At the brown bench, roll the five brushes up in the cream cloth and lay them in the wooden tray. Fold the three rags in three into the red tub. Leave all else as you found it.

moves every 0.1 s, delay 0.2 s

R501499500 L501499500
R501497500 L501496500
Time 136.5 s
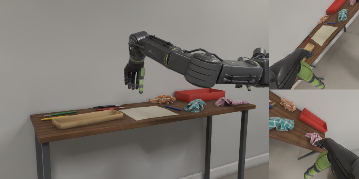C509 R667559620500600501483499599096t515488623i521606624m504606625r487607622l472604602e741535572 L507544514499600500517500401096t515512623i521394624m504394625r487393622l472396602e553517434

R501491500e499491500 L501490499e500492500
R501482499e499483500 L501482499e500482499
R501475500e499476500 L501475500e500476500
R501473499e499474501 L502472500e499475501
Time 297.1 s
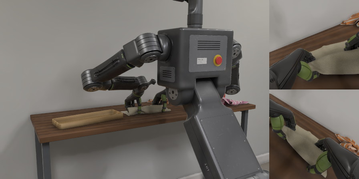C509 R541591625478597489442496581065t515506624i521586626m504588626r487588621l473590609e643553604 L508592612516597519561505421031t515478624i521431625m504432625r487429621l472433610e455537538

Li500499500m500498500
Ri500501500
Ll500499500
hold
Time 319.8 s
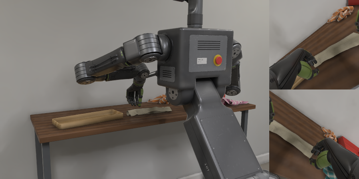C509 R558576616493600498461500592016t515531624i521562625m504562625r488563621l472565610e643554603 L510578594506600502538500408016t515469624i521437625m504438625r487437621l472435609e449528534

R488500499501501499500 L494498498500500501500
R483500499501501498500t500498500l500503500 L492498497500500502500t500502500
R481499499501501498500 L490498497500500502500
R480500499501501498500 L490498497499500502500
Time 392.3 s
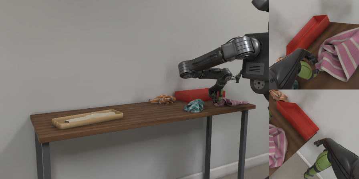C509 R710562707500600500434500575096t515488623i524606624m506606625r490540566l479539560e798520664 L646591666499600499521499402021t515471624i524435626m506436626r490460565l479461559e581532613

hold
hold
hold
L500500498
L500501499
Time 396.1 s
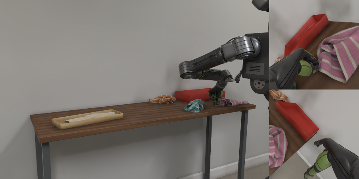C509 R710562707500600500434500575096t515488623i524606624m506606625r490540566l479539560e798520665 L646593667499600500520500402000t515461625i525448626m506450626r490460562l479461557e581532613

Ll500500498
Li494516493r500499497l500500498
L500501498l500500498
Ll500499498
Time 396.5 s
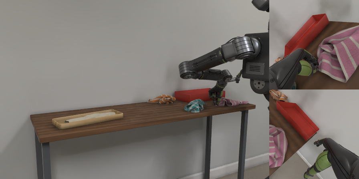C509 R710562707500600500434500575096t515488623i524606624m506606625r490540566l479539560e798520664 L646593667499600499520500402000t516461625i526448626m506450626r491460559l479460554e581532613

L500502498r499499499
hold
Lr499499499l500499499
Lr500499499
hold
Lr500499499
hold
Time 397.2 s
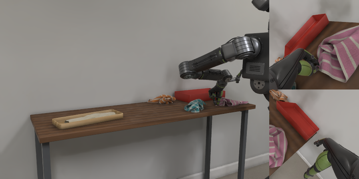C509 R710562707500600500434500575096t515488623i524606624m506606625r490540566l479539560e798520664 L646593667499600499520500402000t517462625i528449626m506452626r490458556l478458551e581532613

hold
L500498498
L500494498
L499489498
L498485498501499499500t502482490i494510495m499507496
L497485498501498499500t502485491
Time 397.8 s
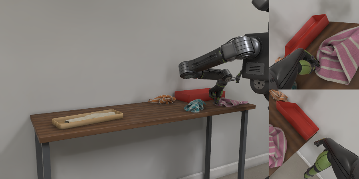C509 R710562707500600500434500575096t515488623i524606624m506606625r490540566l479539560e798520664 L646591666499600499520499402000t516444619i525455623m505460621r490457556l478458551e581531614

L497486498500498500500
L496486497500497500500
L495487497500495499500t500499500i497501500m500496501r500500501
L495490497501496499500r500500502l500501502
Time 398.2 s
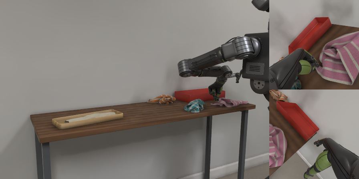C509 R710562707500600500434500575096t515488623i524606624m506606625r490540566l479539560e798520664 L645585666500600500523500403000t516444619i525455623m505460621r490457556l478458551e579529613

L496492497501497500500t500498499i497503499m500497501r500501503
L498495498500498500500t502493496i497507496m500499500
Lt501497498i498506498m500497501r500499498l500499498
Lt500501499i500503499m500495502r500499497
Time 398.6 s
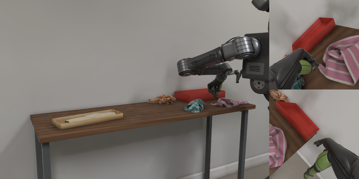C509 R710562707500600500434500575096t515488623i524606624m506606625r490540566l479539560e798520664 L643582665501600500528500404000t515445620i524453624m505459620r490458558l478459553e578528613

Lt499507502i501499501m500492504
Lt498511503i501499500m500490505l501500500
Lt498508503m500491505r500500502l501501502
Li501498501m499492505r500501502
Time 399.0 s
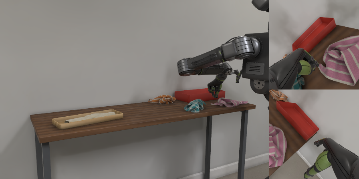C509 R710562707500600500434500575096t515488623i524606624m506606625r490540566l479539560e798520664 L644582665501600500528500404000t515447619i525452625m505459619r490457556l478458551e579528613

Lt497512504i502492502m499489506r500500503
Lt496529507i504471505m499479509r500505513l501503506
Lt494544506i503459503m497455510r499496543l503505526
Lt493555504i500454499m496442508r495461561l499486549
Lt500539498i496467495m498454499r496437549l492450548
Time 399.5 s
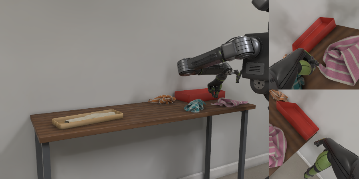C509 R710562707500600500434500575096t515488623i524606624m506606625r490540566l479539560e798520664 L644582665501600500528500404000t515458623i528437629m504450623r490462565l479461556e579528613

L499499499t503524497i496481496r499444522l490438526
Lt504511498i496488496m501489497r500468502l494453503
Lt502507499r501486498l500479495
Lt501505499i498497499m501499499l501492496
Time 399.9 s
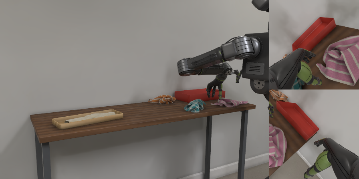C509 R710562707500600500434500575096t515488623i524606624m506606625r490540566l479539560e798520664 L643582665501600500528500404095t513507624i525398626m502395626r487403623l472412608e578528613

Li499499500m501500500l501494497
hold
Li499501500m501500500
Lt501486502i499508501m501508500r500509500l500509504
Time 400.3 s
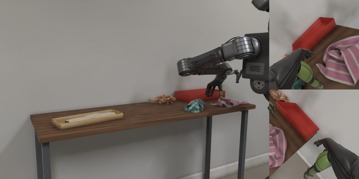C509 R710562707500600500434500575096t515488623i524606624m506606625r490540566l479539560e798520664 L643582665501600500528500404096t514513623i522394624m503393625r488394621l473399604e578528613

L500499499500501500500t501482502i499514501m501512500r500512500
L500500499500502500500t501484501i499515501m500512500r500512500l500511505
L499500500500503500500t500488500i500513500m500512500r500512500l499513502e498495500
L498500500501504500500t500488500i500512500m500512500r500512500l499512500
